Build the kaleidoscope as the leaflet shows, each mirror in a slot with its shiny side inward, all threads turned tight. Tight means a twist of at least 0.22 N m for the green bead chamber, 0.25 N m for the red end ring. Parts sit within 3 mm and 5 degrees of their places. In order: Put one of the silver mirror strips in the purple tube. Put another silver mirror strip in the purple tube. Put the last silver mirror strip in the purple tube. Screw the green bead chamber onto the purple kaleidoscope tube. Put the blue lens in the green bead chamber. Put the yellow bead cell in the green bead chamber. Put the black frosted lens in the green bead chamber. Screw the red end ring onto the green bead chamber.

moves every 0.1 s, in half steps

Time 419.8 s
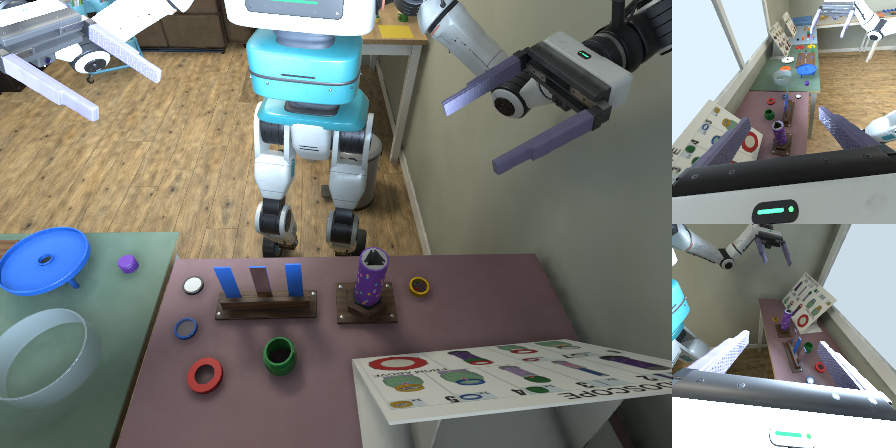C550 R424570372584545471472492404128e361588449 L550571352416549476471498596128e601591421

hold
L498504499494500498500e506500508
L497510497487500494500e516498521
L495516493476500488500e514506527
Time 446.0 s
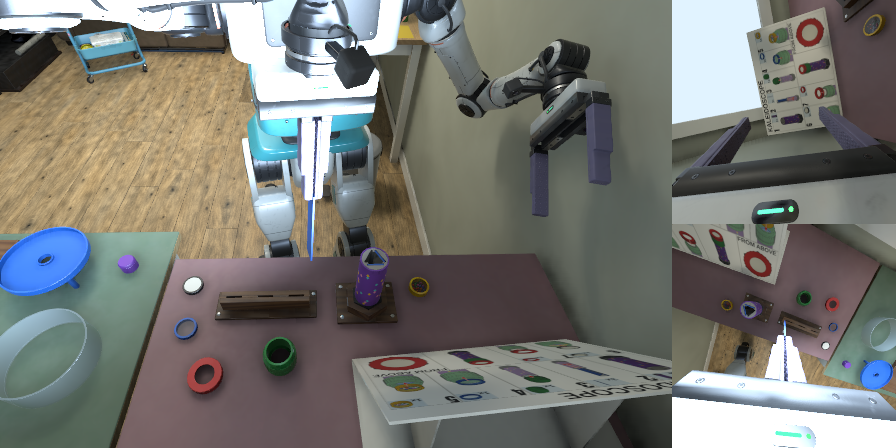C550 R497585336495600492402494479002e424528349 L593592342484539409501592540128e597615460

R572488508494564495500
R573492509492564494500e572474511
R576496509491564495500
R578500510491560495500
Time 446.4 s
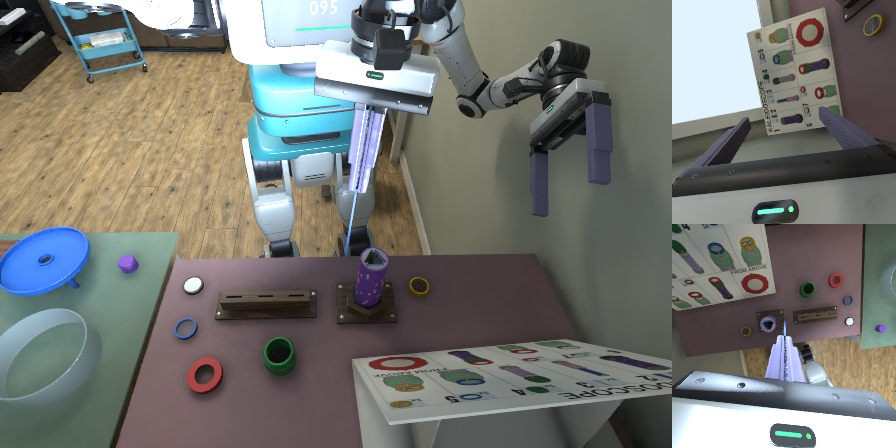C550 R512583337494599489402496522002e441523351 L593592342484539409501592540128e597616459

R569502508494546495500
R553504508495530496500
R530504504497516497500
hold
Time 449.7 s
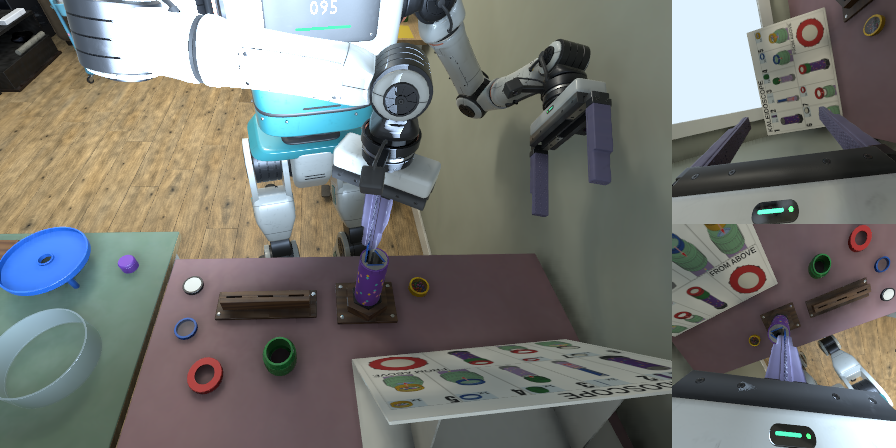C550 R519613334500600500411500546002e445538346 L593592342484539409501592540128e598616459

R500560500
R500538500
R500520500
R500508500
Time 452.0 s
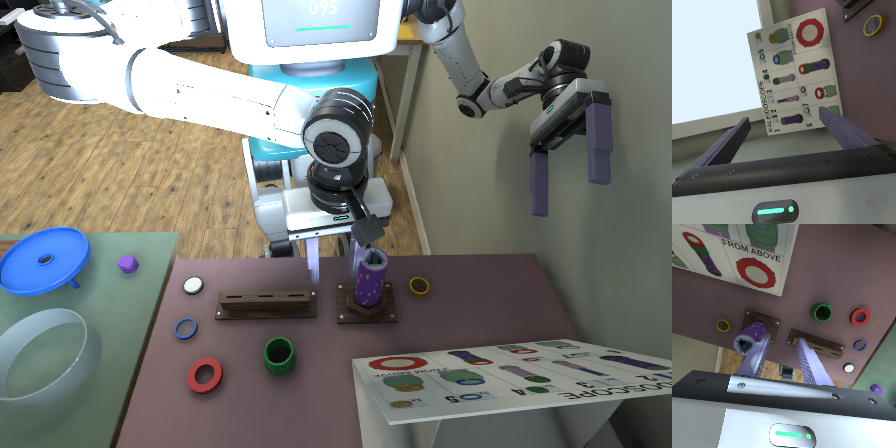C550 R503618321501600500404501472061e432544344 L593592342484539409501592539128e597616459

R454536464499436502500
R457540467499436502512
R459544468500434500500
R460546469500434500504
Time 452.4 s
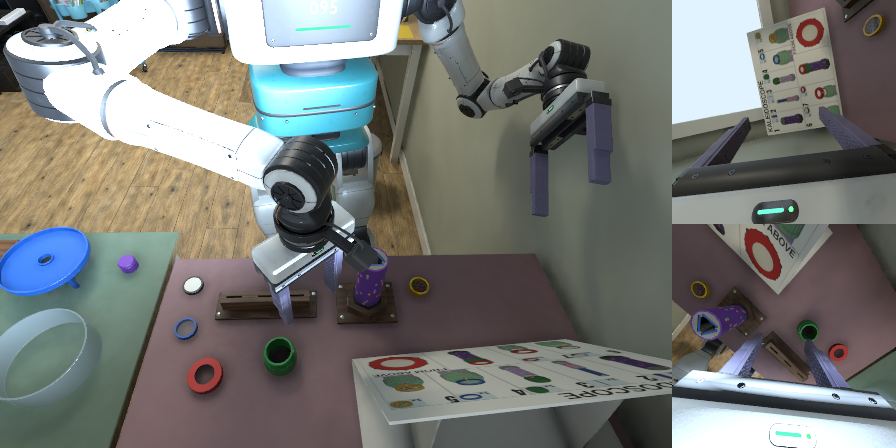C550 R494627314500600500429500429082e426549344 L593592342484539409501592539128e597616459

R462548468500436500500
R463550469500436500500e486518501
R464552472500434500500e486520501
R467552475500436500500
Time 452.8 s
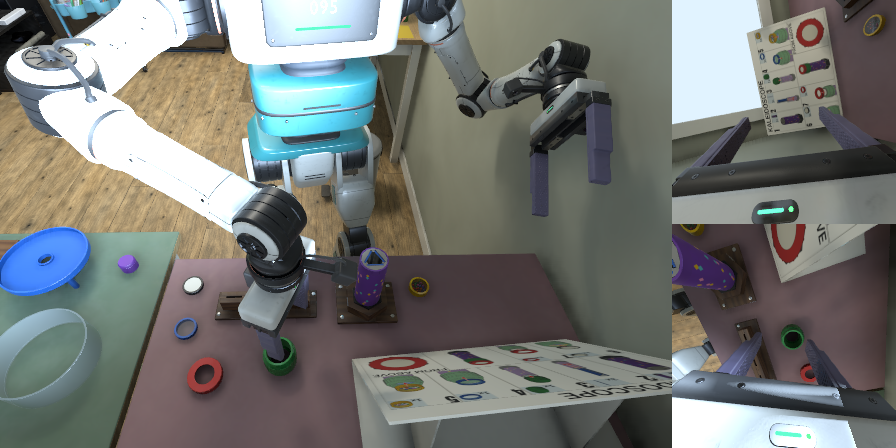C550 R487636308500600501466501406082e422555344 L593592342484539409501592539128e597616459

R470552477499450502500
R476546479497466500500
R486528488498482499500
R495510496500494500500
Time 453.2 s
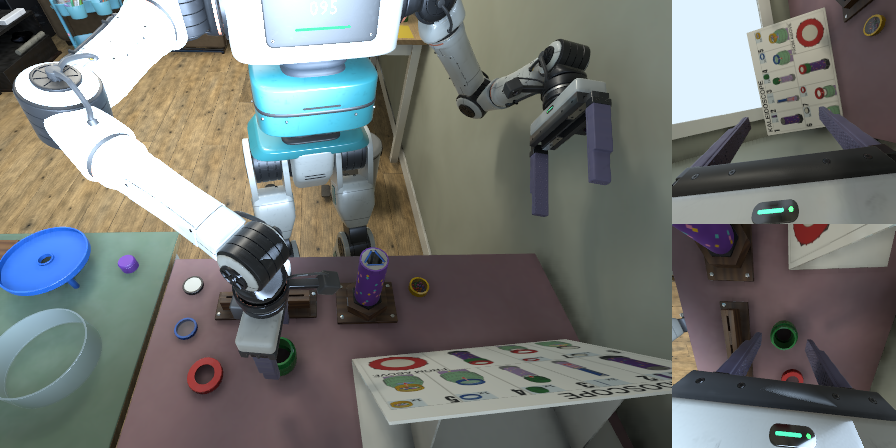C550 R481646304500600500493500400082e421560344 L593592342484539409501592539128e598616459

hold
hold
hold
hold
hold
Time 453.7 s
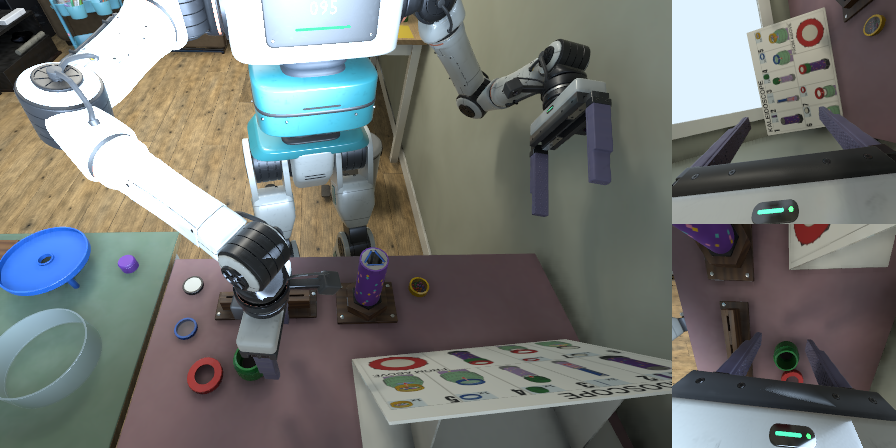C550 R481646304500600500493500400082e421560344 L593592342484539409501592539128e598616459

R493502499
R486508498500500500497
R483520499
R484530497
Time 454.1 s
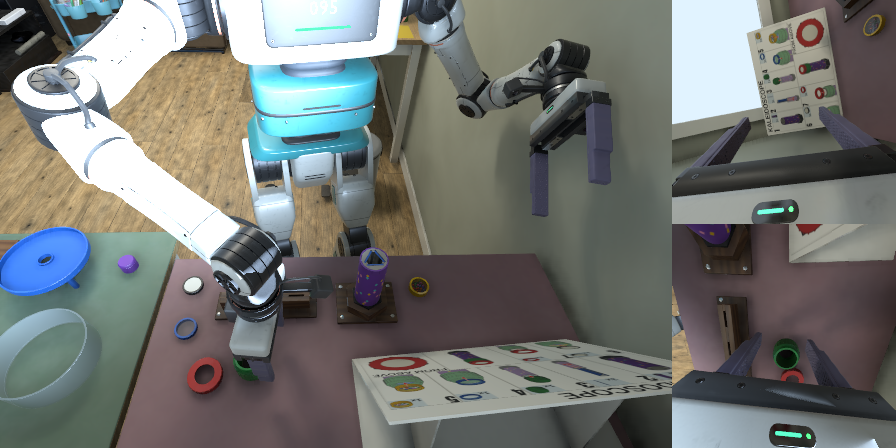C550 R479648303500600500493500400082e420561345 L593592342484539409501592539128e598616459

R488536498
R496536499500500500490
R498530499
R500520500
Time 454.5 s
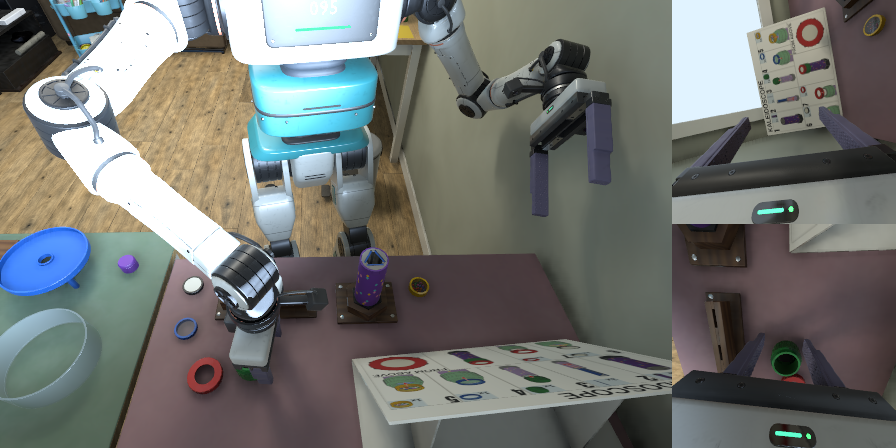C550 R477656303500600500493500400071e420565345 L593592342484539409501592540128e598616459

hold
R500502500
hold
R500500500498500499480
hold
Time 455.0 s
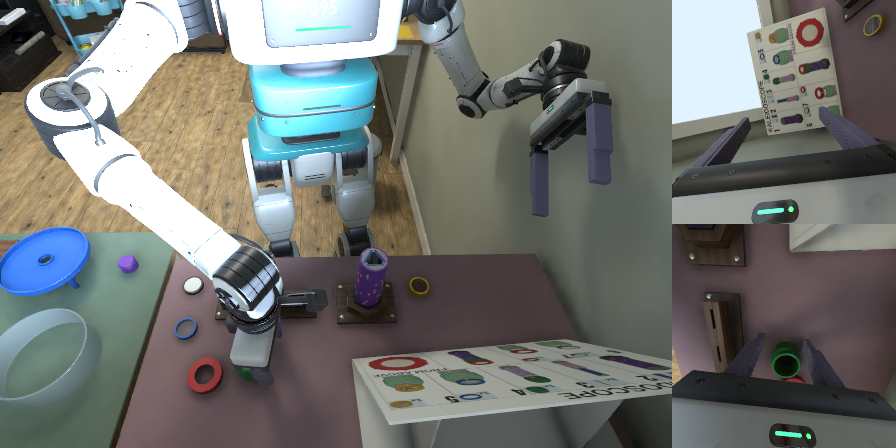C550 R477657303500600500494500400071e420565345 L593592342484539409501592539128e598616459

R500500500500500500500
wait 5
R500500500500500500525
hold
hold
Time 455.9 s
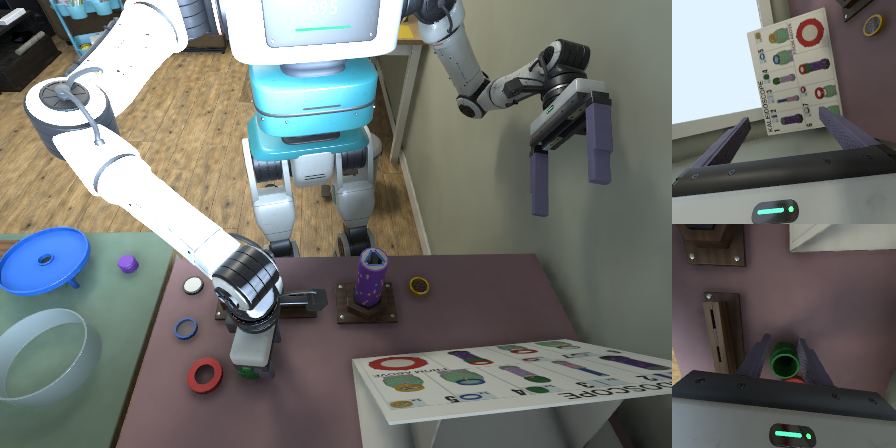C550 R477657303500600500494500400051e420565345 L593592342484539409501592539128e598616459

hold
hold
hold
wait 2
R496500499
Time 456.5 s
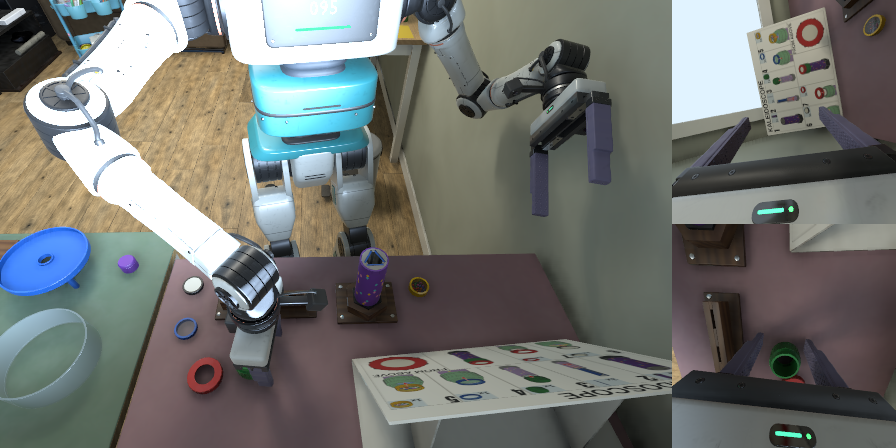C550 R477657303500600500494500400076e420565345 L593592342484539409501592539128e598616459

R488500498
R477500499500500500496
R466500497
R464500496500500500495
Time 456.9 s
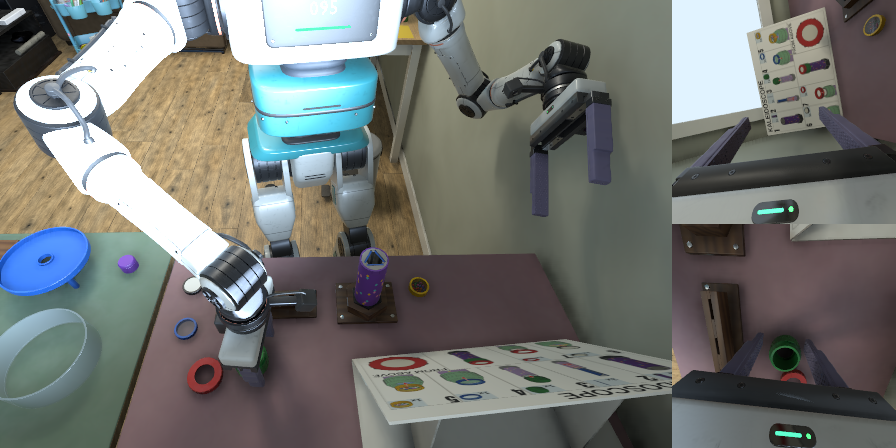C550 R473657303500600500494500400076e416565346 L593592342484539409501592539128e598616459

R471500497
R484500497
hold
hold
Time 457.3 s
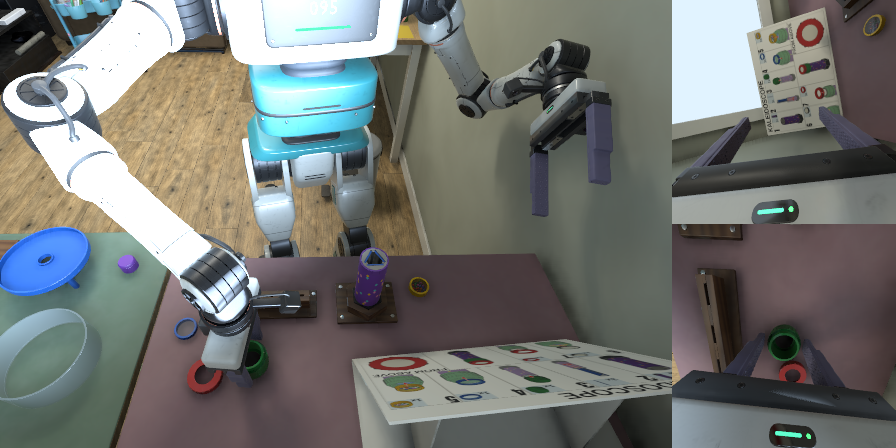C550 R469657302500600500494500400071e413564347 L593592342484539409501592539128e598616459

hold
R499500502500500500480
hold
R500500500
hold
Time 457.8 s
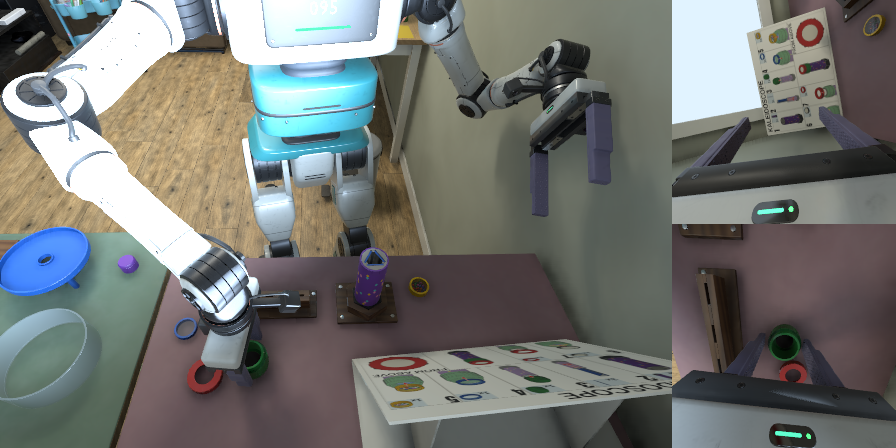C550 R468657302500600500494500400069e413564347 L593592342484539409501592539128e598616459

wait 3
R500500500500500500491
hold
hold
R506488502500494500500
R513474506502488501500
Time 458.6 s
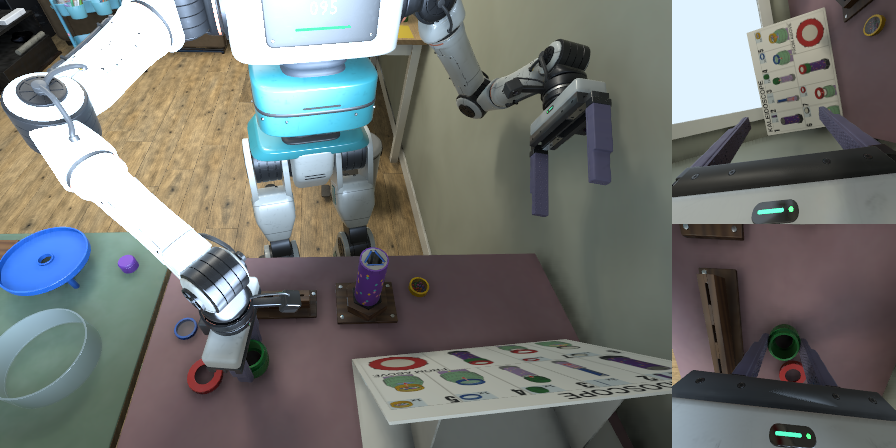C550 R469656302500600500495500400056e413564347 L593592342484539409501592539128e598616459

R528456513503474500500
R542442522504458498500
R552436528504446498500
R559436529506438500500
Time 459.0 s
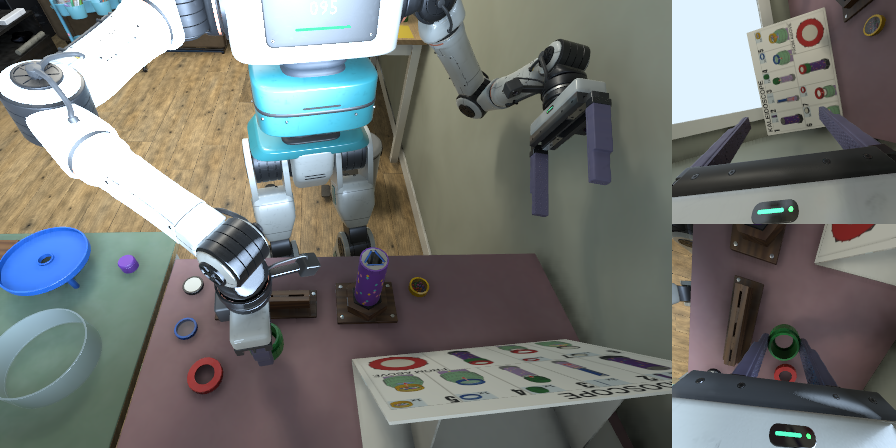C550 R477644307500600502525502403056e416559345 L593592342484539409501592539128e598616459

R562436532506436500500
R562436532504436498500
R561434530505436497500
R562434532505436497500
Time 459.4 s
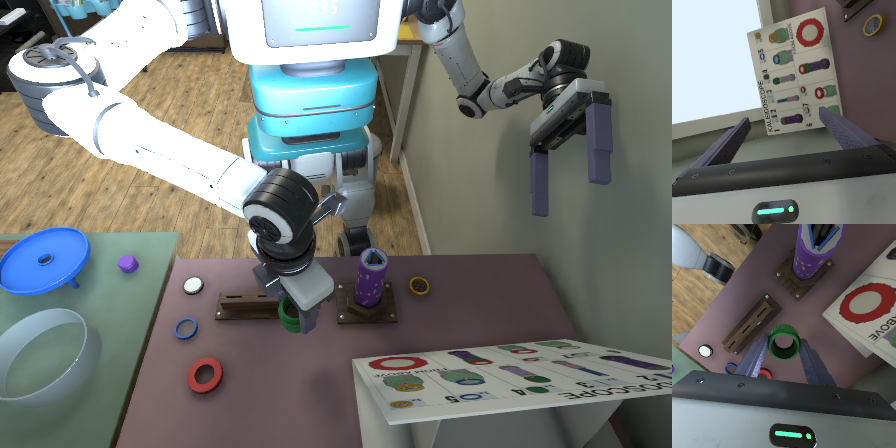C550 R491630314500600506568504427056e425553344 L593592342484539409501592539128e598616459

R562436532505436497500e548466499
R564438533505436497500
R565444534505436494500
R570452535505438494500
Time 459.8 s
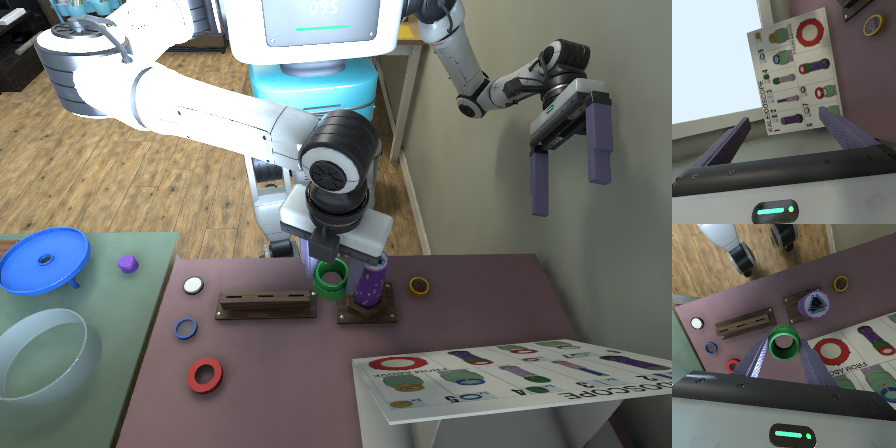C550 R505616321499600509595504468056e436547344 L593592342484539409501592539128e597616459

R570464535505444494500
R570476535504452495500
R553490527501468496500
R536498517501484496500
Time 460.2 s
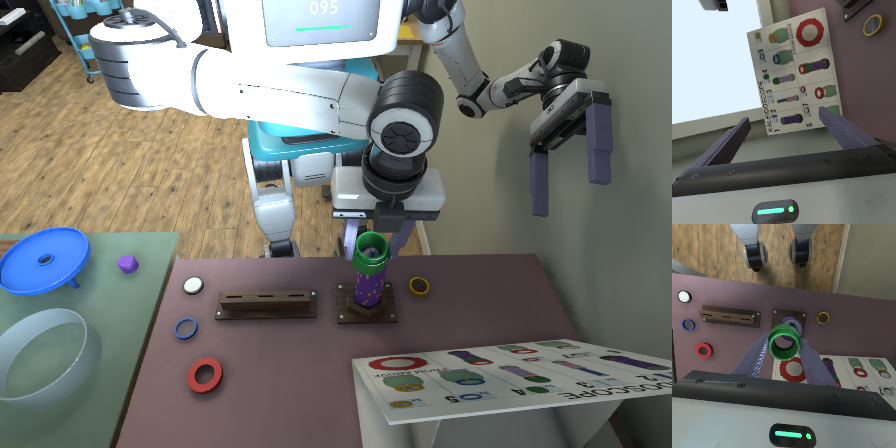C550 R519611329498599512600501503056e449546346 L593592342484539409501592540128e597616459

R518500507501494498500
R506500502500498500500
hold
hold
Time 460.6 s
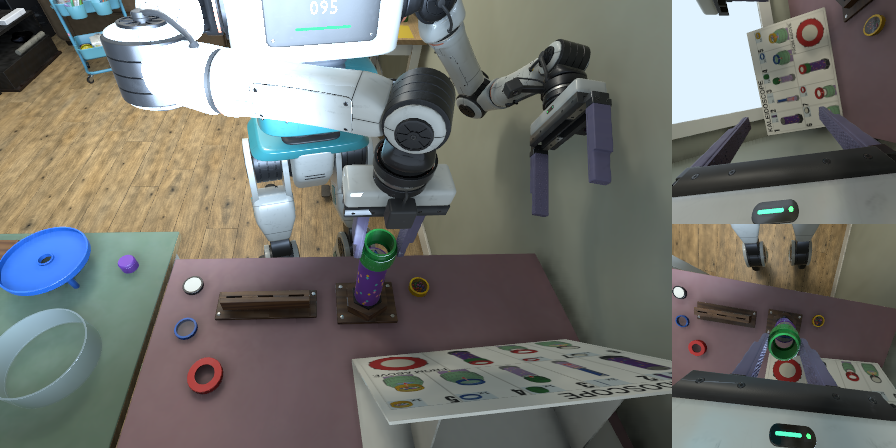C550 R522611330499599512600500506056e451546346 L593592342484539409501592539128e597616459

hold
hold
hold
R499516504510500501500
R501528508518500500500
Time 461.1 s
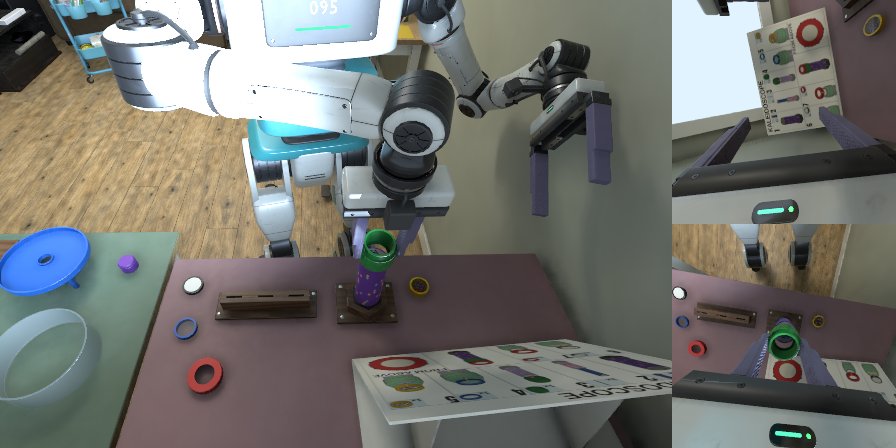C550 R521612330499599515600500506056e452547346 L593592342484539409501592539128e597616459

R502526507513500500500
R500516503
R499508504
R498506506
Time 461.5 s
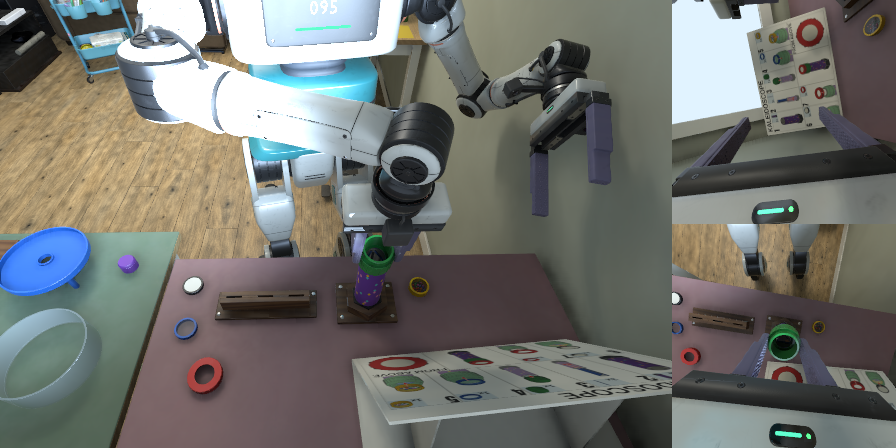C550 R522616331499598520600500506056e453550346 L593592342484539409501592539128e598616459

R500504506497500500500
R500502506493500499500
R499502504486500498500
R499502504480500499500
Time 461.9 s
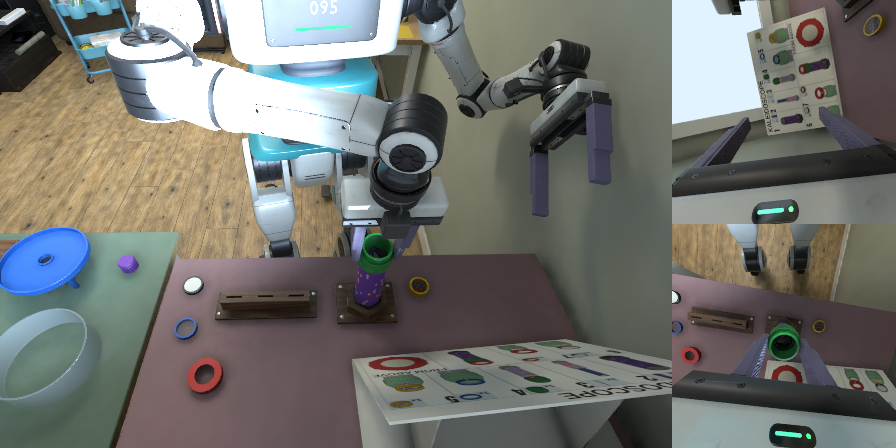C550 R521617332499599514600500506056e450549346 L593592342484539409501592539128e597616459

R500502503479500500500
R500500503480500499500
R500502500488500498500
hold
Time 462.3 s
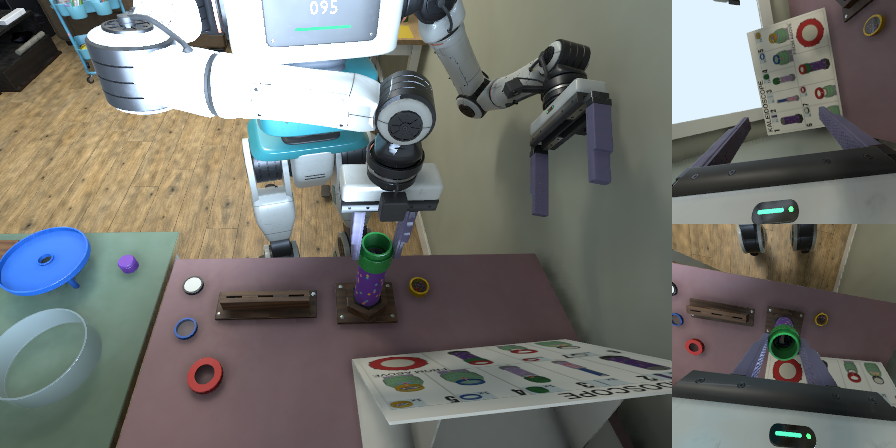C550 R521617333500600500600500506056e447547345 L593592342484539409501592539128e597616459

hold
R500500500499500502500
hold
hold
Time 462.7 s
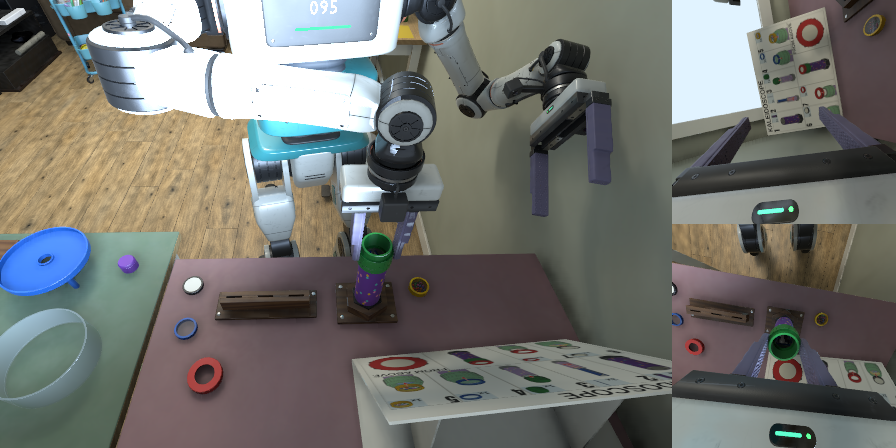C550 R522617333500600500600500506056e447547345 L593592342484539409501592539128e597616459

hold
hold
R500502500499544502500
R500502500499588502500
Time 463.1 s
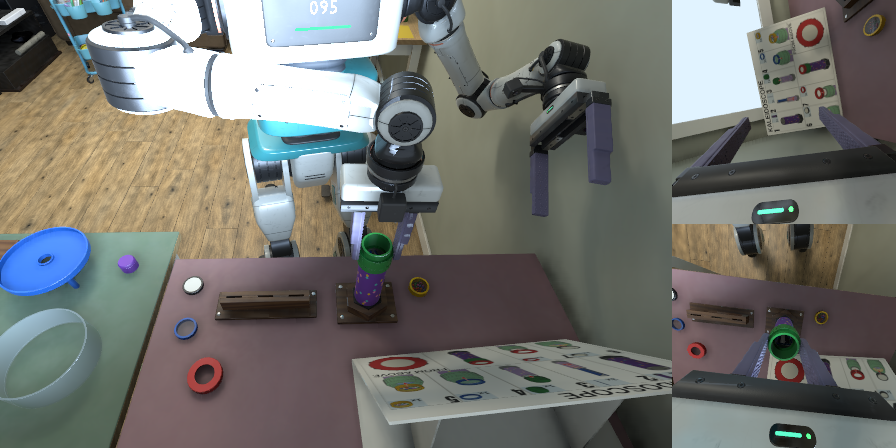C550 R522617333500600500600500493056e448547345 L593592342484539409501592539128e597616459

R498502499499602502500
R498502499499602502500
R498502499497604500500e499488502
R498502499497604500500
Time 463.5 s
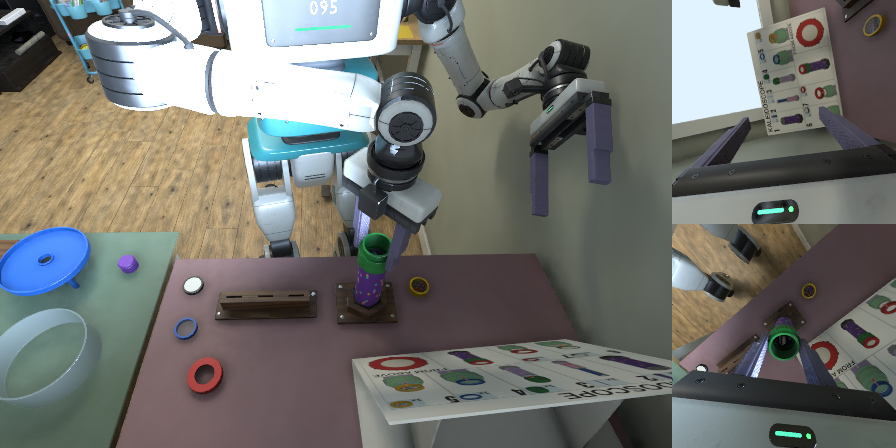C550 R521617333500600500566500424056e448545345 L593592342484539409501592539128e597616459

R500502500500604500500
R501502498500604500500
R501502498499604502500
R501502498499604502500
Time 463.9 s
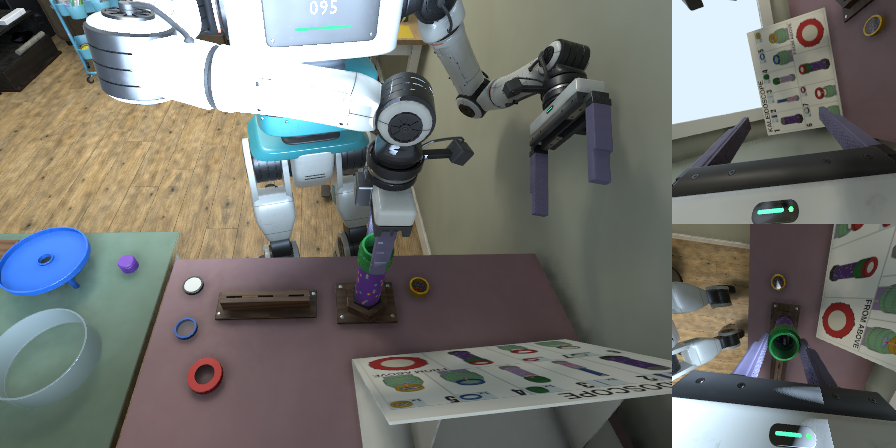C550 R522617333500600500492500400056e448544346 L593592342484539409501592539128e597616459

R498502499497604500500
R498502499497604500500e497482503
R500502497499604502500
R500502497499604502500
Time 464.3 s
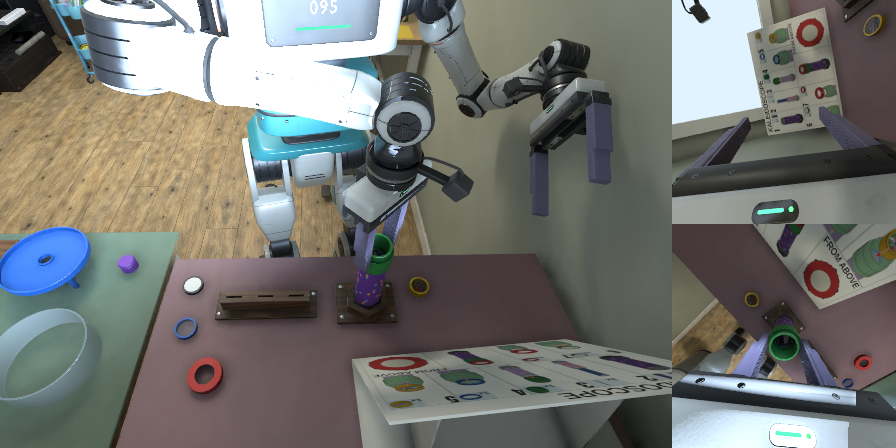C550 R521617333500600500430500428056e448541346 L593592342484539409501592539128e597615459

R500502497497604500500
R498502499497604500500
R500502497499604502500
R500502497499602502500
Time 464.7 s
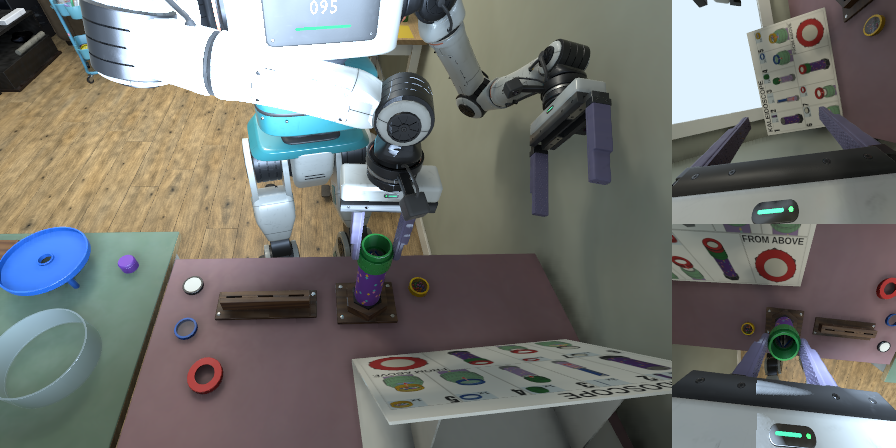C550 R522617333500600500400500500056e448539347 L593592342484539409501592539128e597616459

R498502499499602502500
R498502499499604502500
R498502499499604502500
R498502499499596502500
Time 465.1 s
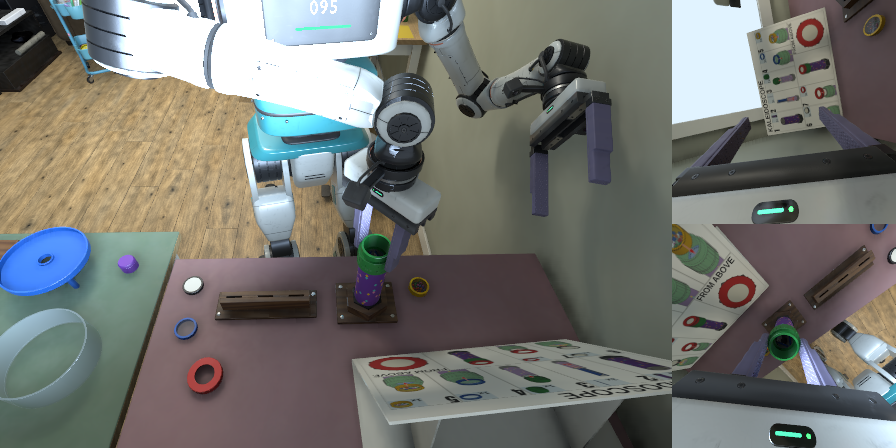C550 R522618333500600500436500577056e449537347 L593592342484539409501592539128e597616459

R498502499499560502500e503486505
R498502499499522502500
hold
hold
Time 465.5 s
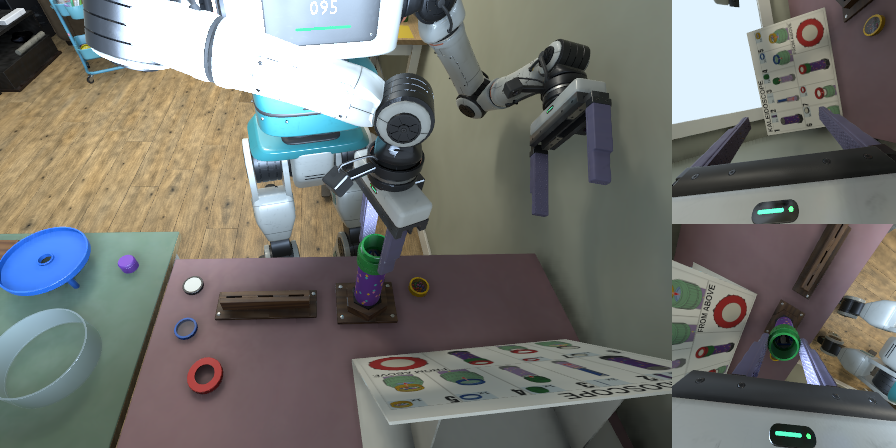C550 R522618333500600500460500591056e449535348 L593592342484539409501592539128e598616459

R498502499500500500513
hold
hold
R500502500499498502500
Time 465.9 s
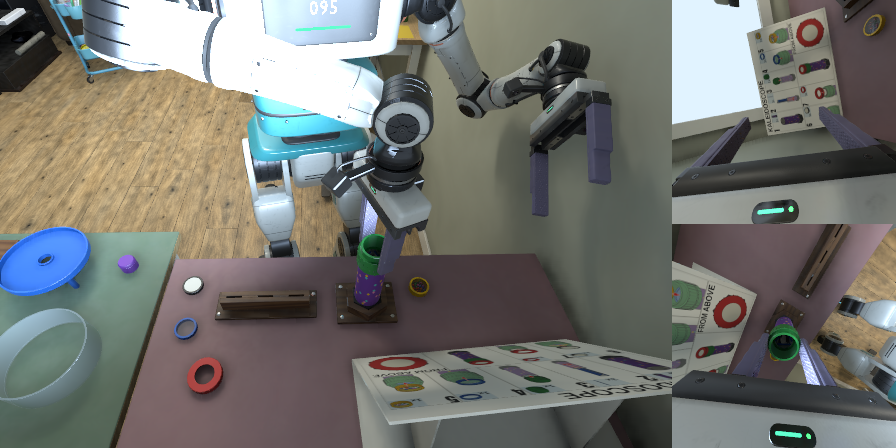C550 R522618333501600501460500592056e449535348 L593592342484539409501592539128e598616459

hold
hold
hold
hold
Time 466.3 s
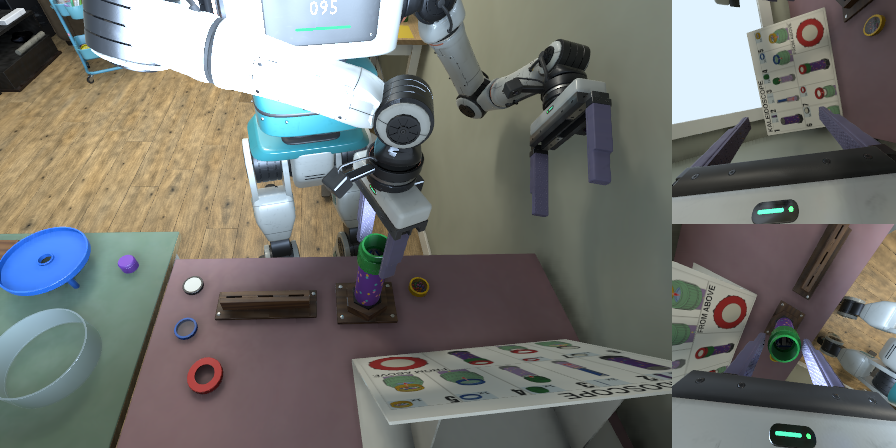C550 R521618332500600500459500591069e449536348 L593592342484539409501592539128e598616459

R502498501500494500500
R500498500500458500500
R500500500500420500500
R500502500500402500500
